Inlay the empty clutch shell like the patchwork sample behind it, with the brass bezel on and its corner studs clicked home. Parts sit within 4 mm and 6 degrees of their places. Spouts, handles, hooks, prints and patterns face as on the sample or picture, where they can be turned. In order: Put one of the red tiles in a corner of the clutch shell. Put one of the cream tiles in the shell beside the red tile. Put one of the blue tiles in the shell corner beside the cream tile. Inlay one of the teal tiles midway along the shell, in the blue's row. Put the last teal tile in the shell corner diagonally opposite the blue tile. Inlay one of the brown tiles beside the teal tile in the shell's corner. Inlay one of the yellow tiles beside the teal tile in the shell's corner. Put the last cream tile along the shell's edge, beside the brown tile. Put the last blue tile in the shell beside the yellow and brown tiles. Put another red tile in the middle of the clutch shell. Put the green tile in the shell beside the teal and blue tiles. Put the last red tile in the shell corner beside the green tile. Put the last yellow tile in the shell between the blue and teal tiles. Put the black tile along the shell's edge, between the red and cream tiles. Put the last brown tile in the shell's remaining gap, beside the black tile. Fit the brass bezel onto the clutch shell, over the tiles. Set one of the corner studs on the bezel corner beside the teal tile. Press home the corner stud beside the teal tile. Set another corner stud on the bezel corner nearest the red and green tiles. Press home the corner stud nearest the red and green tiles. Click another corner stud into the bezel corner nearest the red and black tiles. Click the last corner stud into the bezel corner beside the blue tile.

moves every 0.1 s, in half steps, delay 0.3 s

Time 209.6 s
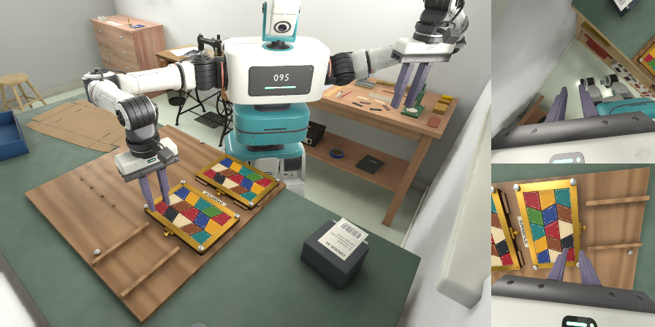C538 R443634376501600501422501437029e401580436 L608586430500600500401500486029e653553480

R424512424497496503500
R440518439497496503500
R464524462
R486524480
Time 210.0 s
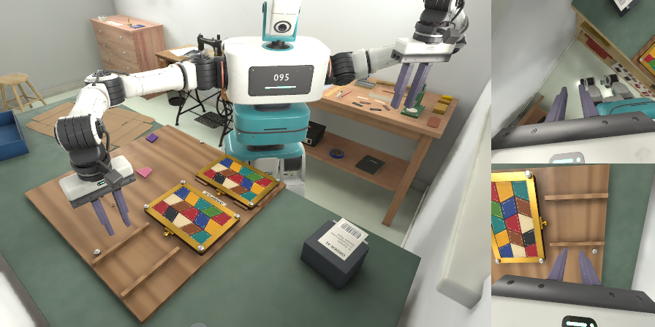C538 R423635358501600501425502434029e407579429 L608586430500600500401500486029e653553480

R496516493
hold
hold
hold
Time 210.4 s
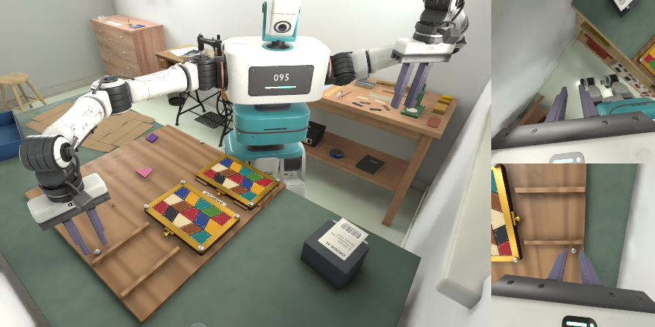C538 R414640349500600501426501432029e412580423 L608586430500600500401500486029e653553480

hold
hold
R501510499
R501518499
R501520499
